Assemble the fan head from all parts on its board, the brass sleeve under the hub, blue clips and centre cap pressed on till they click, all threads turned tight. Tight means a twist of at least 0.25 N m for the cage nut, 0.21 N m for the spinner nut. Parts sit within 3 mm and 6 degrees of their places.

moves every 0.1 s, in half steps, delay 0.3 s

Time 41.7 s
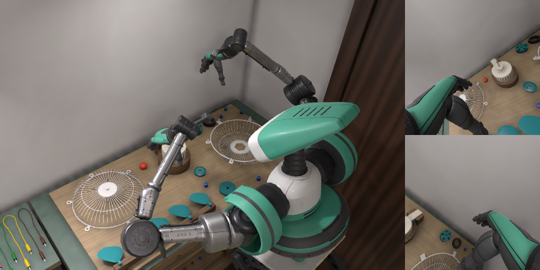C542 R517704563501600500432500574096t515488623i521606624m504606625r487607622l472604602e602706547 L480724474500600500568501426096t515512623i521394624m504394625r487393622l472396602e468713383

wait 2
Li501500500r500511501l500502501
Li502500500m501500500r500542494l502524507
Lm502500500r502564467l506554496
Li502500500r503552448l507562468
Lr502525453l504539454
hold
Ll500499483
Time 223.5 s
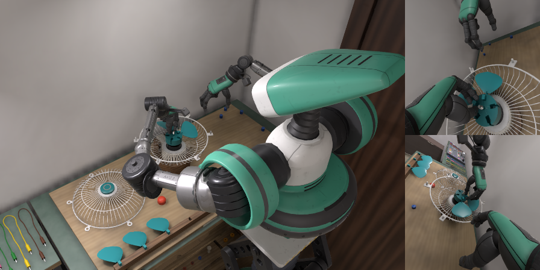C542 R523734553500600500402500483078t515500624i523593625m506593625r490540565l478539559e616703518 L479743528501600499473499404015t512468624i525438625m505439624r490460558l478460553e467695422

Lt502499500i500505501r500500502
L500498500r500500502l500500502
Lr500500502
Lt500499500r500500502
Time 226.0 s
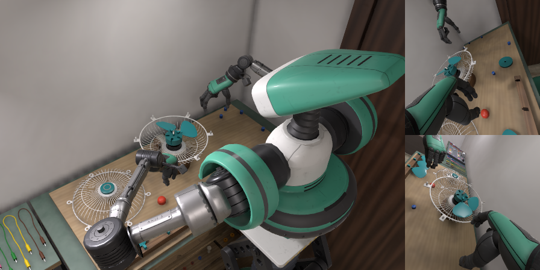C542 R523734553500600500402500483078t515500624i523593625m506593625r490540565l478539559e616703518 L480749464500600500466500406020t515471624i523436625m507435625r490460566l478461560e457686360

L501550419500502500500
L503546426500502500500
L501536442500502500500
L500524460
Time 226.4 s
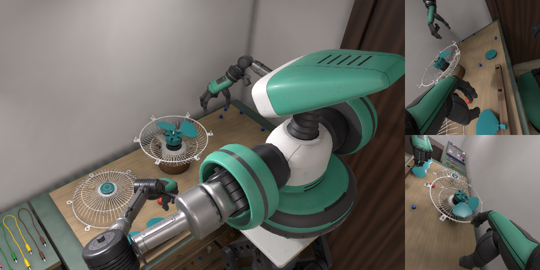C542 R523734552500600500402500483078t515500624i523593625m506593625r490540565l478539559e616703518 L481760446500600500464500407020t515471624i523436625m507435625r490460566l478461560e461678348

L500512480
hold
hold
hold
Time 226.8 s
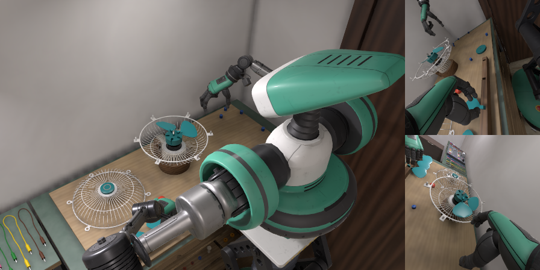C542 R523734552500600500402500483078t515500624i523593625m506593625r490540565l478539559e616703518 L481768433500600501463501407020t515471624i523436625m507435625r490460566l478461560e463672343

hold
L500500500
L500504500500502500500t501495499i500503499m500502499r500500499l501500499
L500508500t500499500i500501500m500501500r500499500l501500500
L500510500t501494499i500503500m500502500r500500499l500500499
L499510501t501490497i499505499m499505499r500500497l500500498
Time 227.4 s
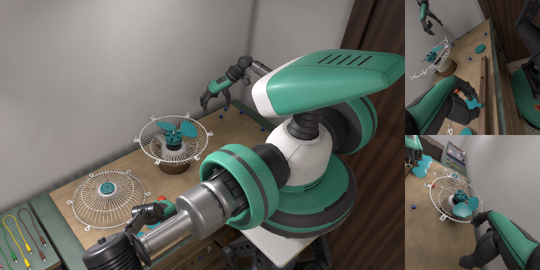C542 R523734552500600500402500483078t515500624i523593625m506593625r490540565l478539559e616703518 L481769432500600500463500407020t515471624i523436625m507435625r490460566l478461560e463672342

L499510501t500502500i500499500m500500501r500500501l500500501
L499510499t499505501l500500501
L499510499m500497501r500500502
L500510500m500499500
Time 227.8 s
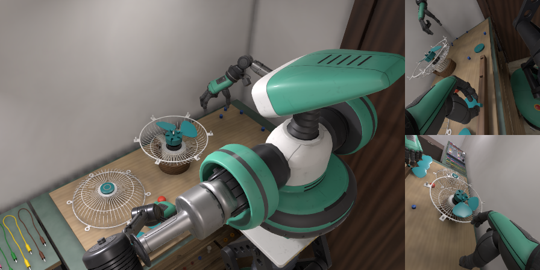C542 R523734553500600500402500483078t515500624i523593625m506593625r490540565l478539559e616703518 L481771433500600500462500407011t516465623i523439625m506438625r490460565l479461559e463673343

L500510500499502499500
L500510500
L500508500500500500500
L500508500
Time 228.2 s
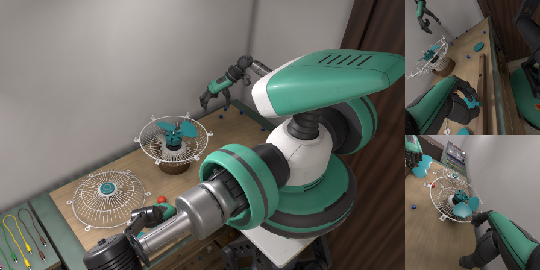C542 R523734552500600500402500483078t515500624i523593625m506593625r490540565l478539559e616703518 L481773433500600500462500407017t515469624i523437625m506437625r490460566l478461560e463675344

L500510500
L500510500
hold
L500500500
